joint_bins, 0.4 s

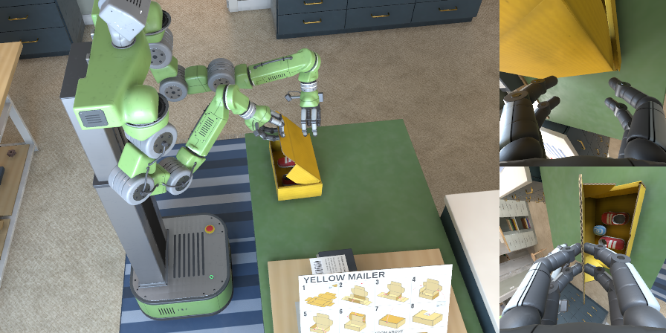R joints -41 -39 82 86 14 -115 -112, 471 -1 1041, 66 2 -76, -76 -2 -66, 0, tips 19 -7 147, 18 7 147, -18 7 146, -18 -7 147. L joints -1 11 72 20 68 -123 -58, 601 81 957, 4 -42 -90, 30 87 -39, 76, tips 18 46 146, 18 -46 146, -18 -46 147, -18 45 147. Torso joints 707. Base. Camera 335 -1205 2350, 1 63 -78, 100 -8 -5

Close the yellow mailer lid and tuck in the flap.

124 123 121 137 117 137 127 0 128 128 128 128 128 128 128 128 128 128 128 128 120 195 38 105 151 168 80 155 128 128 128 128 128 128 128 128 128 128 128 128 128 128 128 128
